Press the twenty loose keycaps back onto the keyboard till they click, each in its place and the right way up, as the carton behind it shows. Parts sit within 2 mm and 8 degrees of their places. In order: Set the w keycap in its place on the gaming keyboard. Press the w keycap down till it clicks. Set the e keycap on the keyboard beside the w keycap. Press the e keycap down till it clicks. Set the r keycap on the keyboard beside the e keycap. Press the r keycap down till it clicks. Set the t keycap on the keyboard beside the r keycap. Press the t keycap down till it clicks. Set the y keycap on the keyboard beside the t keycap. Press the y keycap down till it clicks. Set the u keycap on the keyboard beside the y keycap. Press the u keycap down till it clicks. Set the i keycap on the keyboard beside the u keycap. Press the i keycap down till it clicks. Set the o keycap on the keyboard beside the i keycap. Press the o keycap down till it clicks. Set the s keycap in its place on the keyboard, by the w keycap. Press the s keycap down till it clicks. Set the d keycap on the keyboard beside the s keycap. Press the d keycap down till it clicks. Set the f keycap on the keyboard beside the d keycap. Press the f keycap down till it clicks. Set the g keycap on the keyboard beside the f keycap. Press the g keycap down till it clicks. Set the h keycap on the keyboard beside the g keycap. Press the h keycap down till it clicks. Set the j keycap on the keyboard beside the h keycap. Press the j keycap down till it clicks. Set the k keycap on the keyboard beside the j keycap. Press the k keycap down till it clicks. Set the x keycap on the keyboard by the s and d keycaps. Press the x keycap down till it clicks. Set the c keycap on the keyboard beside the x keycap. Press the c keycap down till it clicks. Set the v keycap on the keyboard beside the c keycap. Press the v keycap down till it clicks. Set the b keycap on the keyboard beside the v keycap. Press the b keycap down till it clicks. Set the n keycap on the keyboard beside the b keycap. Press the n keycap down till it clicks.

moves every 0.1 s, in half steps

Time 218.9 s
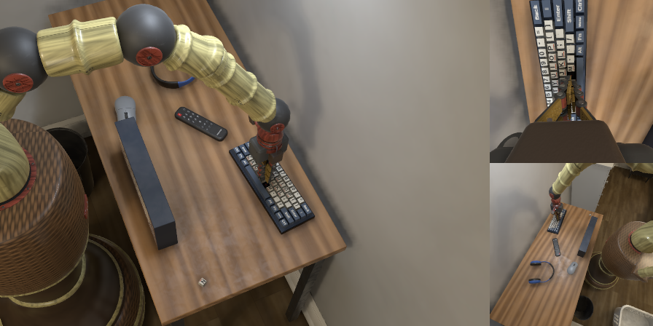C559 R529837448501600500414501450000e461689430

hold
R496504498
R494512497
R492516497
R492518497
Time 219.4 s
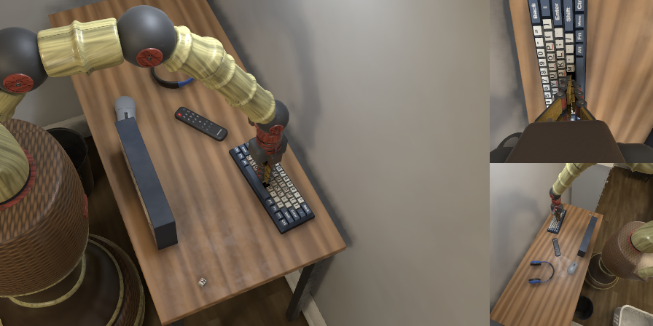C559 R529838448501600500414501450000e461689430

R488526497
R486532496
R486532496
R486532496500500504500
hold
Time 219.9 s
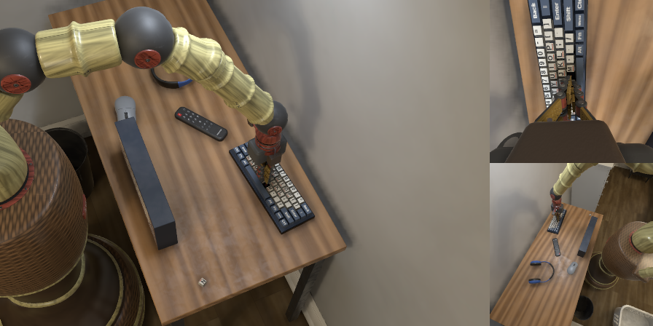C559 R529838448502600501414502449000e462690430

hold
R490518497
R496504498
R498496498
R498488498
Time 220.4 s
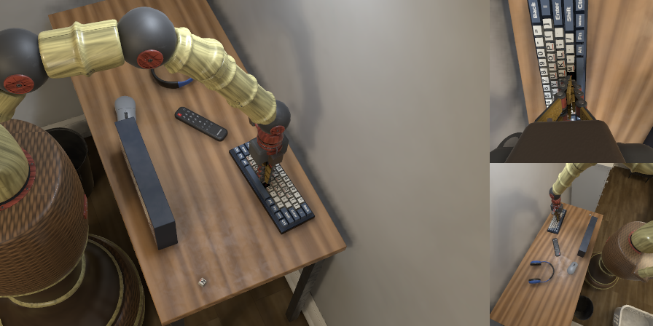C559 R529838448500600500414500449000e462690430

R495482495
R491476489500500498524
R482482468500496500500
R469490442500490500500
R452496414500486500500
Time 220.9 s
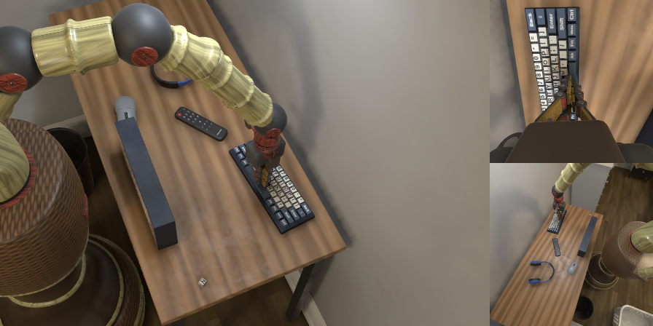C559 R526835442501600500415501447000e459685427

R443496392500482500500
R436496383500480500500
R436496381500480502500
R436496381500480502500
R438498382500480502500
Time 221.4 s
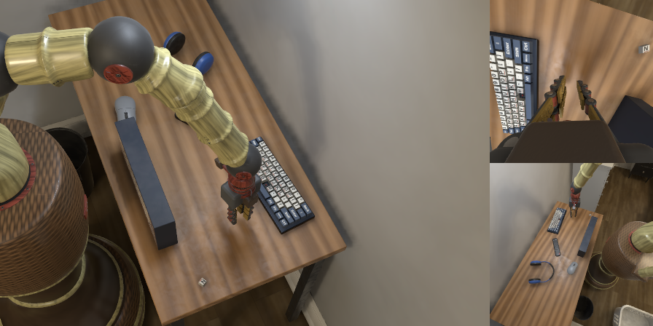C559 R510835412501600501426501433024e454677409

R436498381498480500500
R436498381498480500500
R436498383498482502500
R441500390498482502500
R454510414498486500500
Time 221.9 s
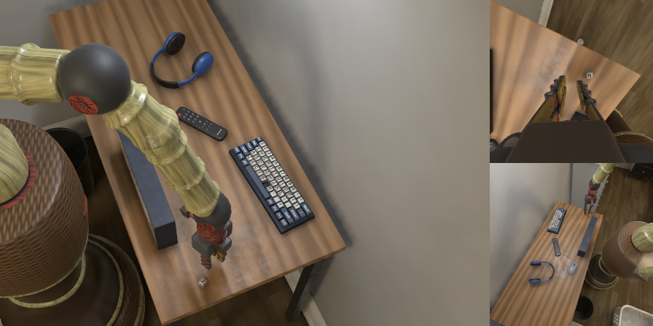C559 R494835381501600501439501421024e447673390

R467524442498490500500
R484526470498494502500
R493520489
R498508500
hold
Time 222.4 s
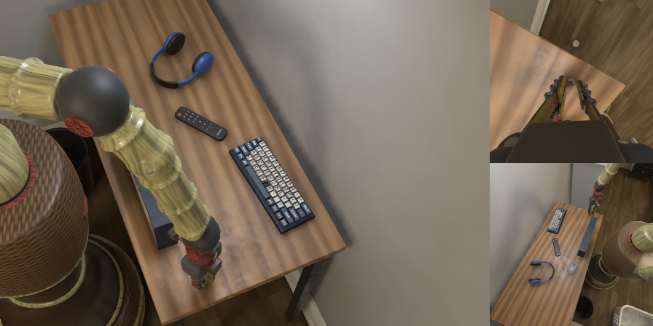C559 R490841373500600501443501418024e447677384

R498496502
hold
hold
hold
hold
R500498504
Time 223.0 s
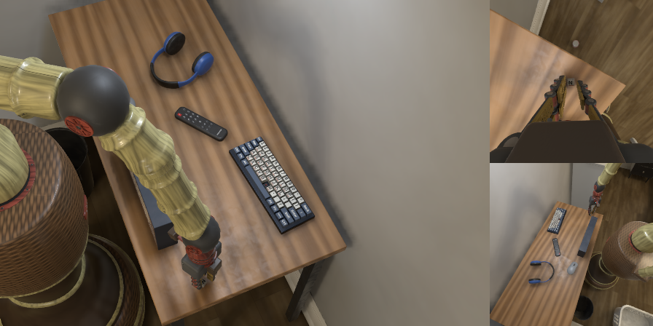C559 R490841373500600500443501418024e447677384

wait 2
R498496502
hold
R496500501
R496508501
R496514500
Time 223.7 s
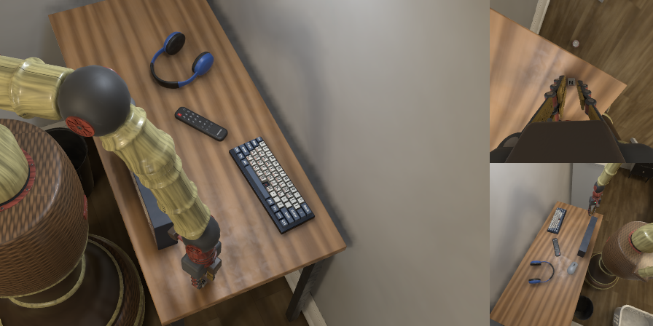C559 R490842373500600500443501418024e448677385

R498512500
R498506500500502500490
hold
R498496502
hold
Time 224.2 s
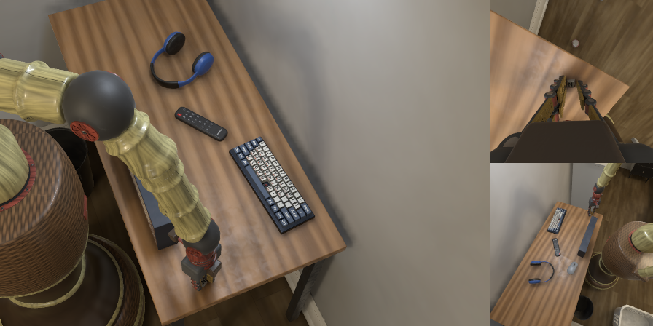C559 R490844373500600501442500419024e449679384

hold
hold
hold
hold
R500492502500498498500
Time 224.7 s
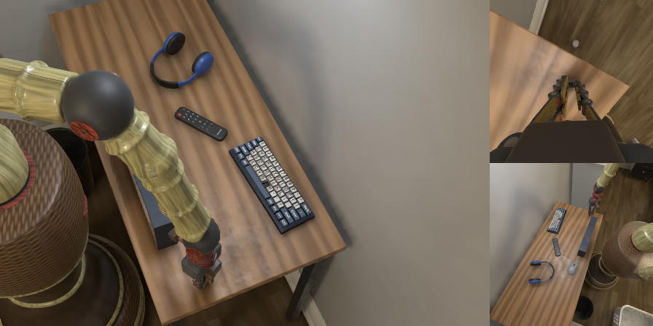C559 R490844373500600501442501418015e449679384

R500484504
R508468519500492500500
R521450541500482500500
R538448569500470500500
R553462593500458500500
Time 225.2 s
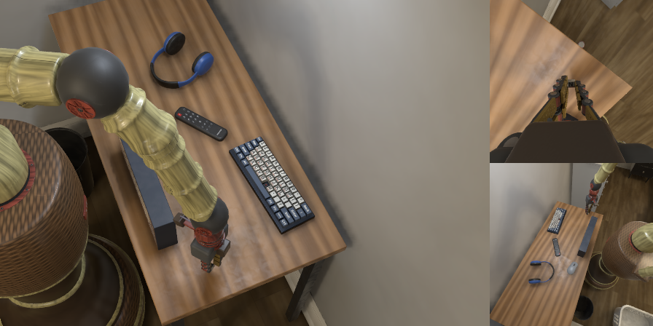C559 R496835384501600501457501410015e447673391

R563480609500450500500
R565492613500448500500
R565496613500448500500
R565498613502448500500
R567496613502448498500
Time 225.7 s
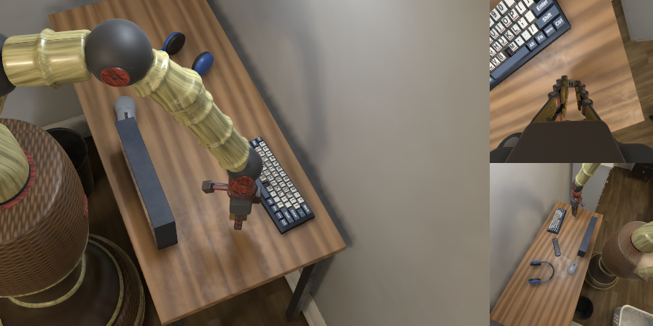C559 R513833413500600500502500400015e454677409

R565498613502448498500
R563498611502448498500
R561498608502450498500
R555496591502458498500
R540498567502468498500
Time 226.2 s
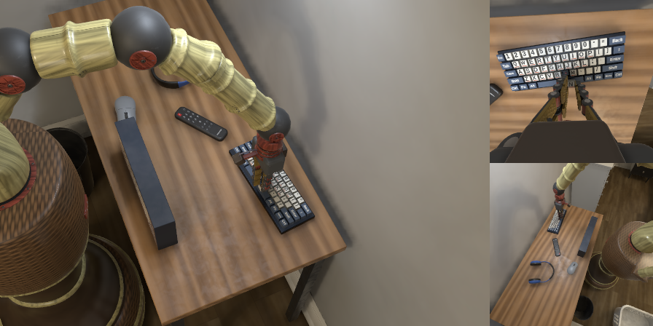C559 R529833441500600500544500410015e460685425

R523500539502480498500
R508504515
R500504500
hold
hold
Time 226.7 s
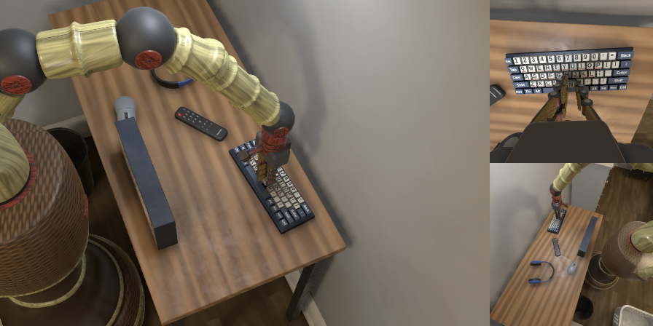C559 R531835444501600501549500413015e461688428

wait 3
R499496496
hold
R499496496
hold
hold
R498502498500498500500
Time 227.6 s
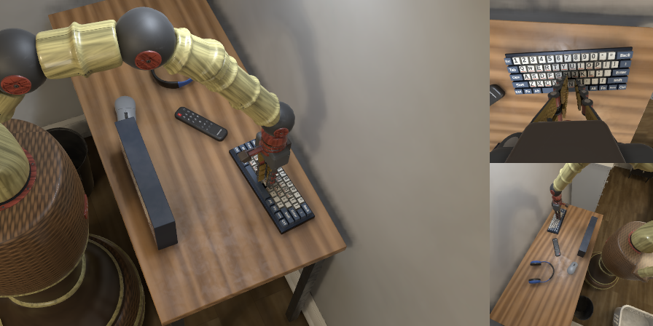C559 R531835444501600501549500413015e461688428

R498508498
R498510498500498500500
R498508498
R496504500
R496502500500500500505
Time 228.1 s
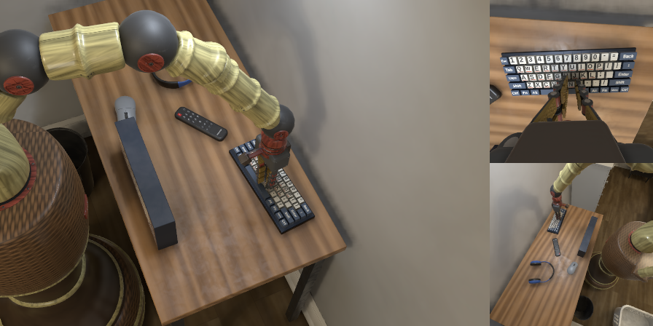C559 R531837444500600500550500414015e462690428

hold
hold
hold
hold
hold
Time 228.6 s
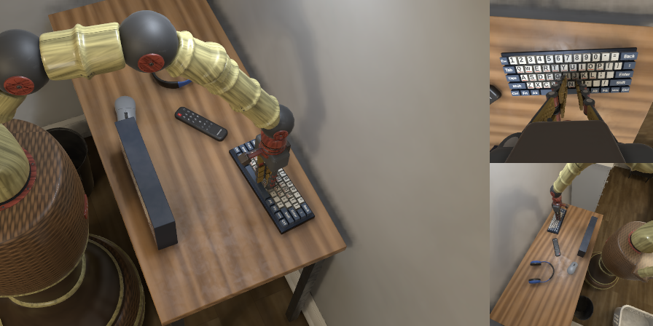C559 R531838444500600500550500414020e462690428

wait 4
R498494498
R498490498500500500480
hold
hold
hold
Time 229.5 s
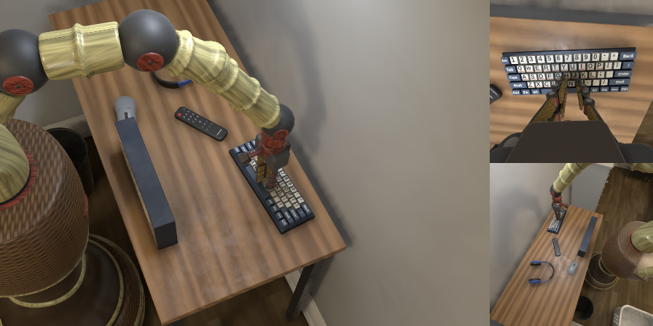C559 R531837444500600500550500414020e462689428

hold
hold
hold
hold
hold
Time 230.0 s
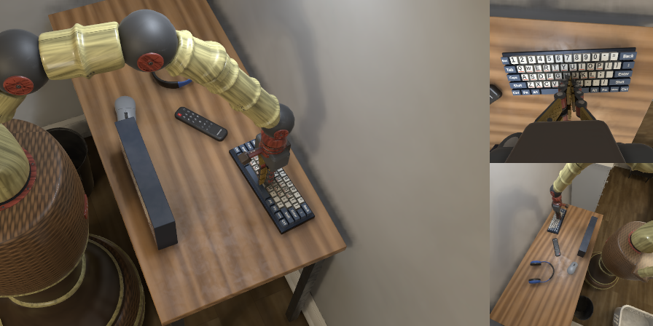C559 R531837444500600500550500414000e462689428

R496504498
R496512498
R495518495
R493518495
R489524495
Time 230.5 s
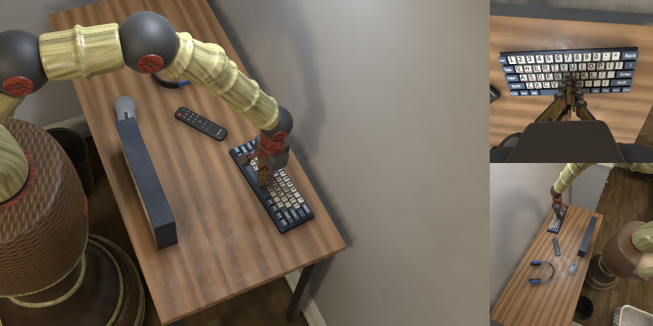C559 R531838444501600500550500414000e463691428

R487532494
hold
hold
R493518495
R496506498
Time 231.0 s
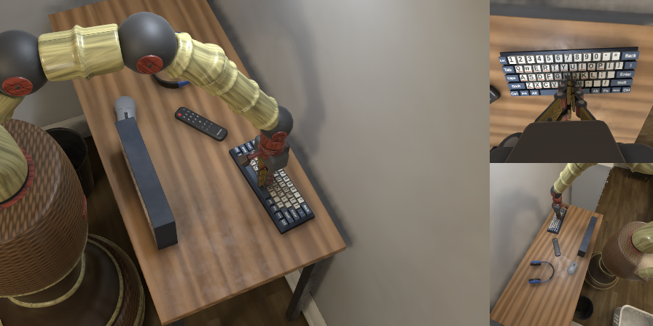C559 R531838444500600501550500414000e463691428

R498496498500500500500
R500488498
R498484498
R494480497500500500540
R480470496500500500540
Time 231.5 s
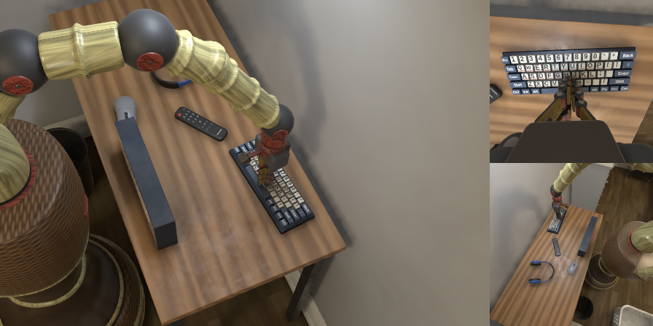C559 R530836444500600500550500414000e462689428

R469456492500500500540
R449436488500500500540
R430422483500500500540
R414412479500500500540
R406408478500500502540
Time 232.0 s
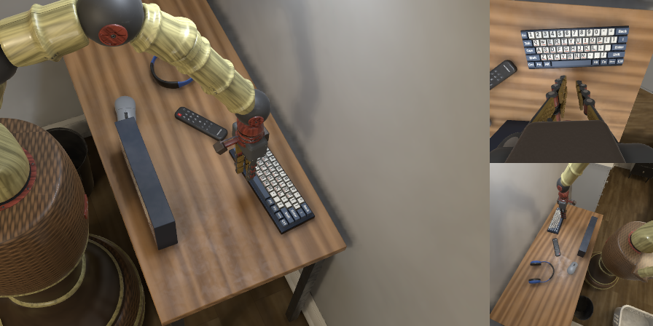C559 R514818440502600500550500414025e449670425

R414412479500500502540
R428418483500500502540
R449432486500500502540
R471446492500500504540
R487466494500500504540
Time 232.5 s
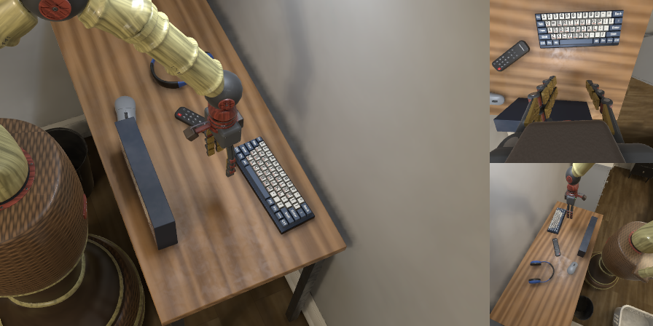C559 R499800437501600500550500414069e431653421

R496482498500500502540
R498494498500500500540
R498496498500500500540
R496496498500500500540
hold
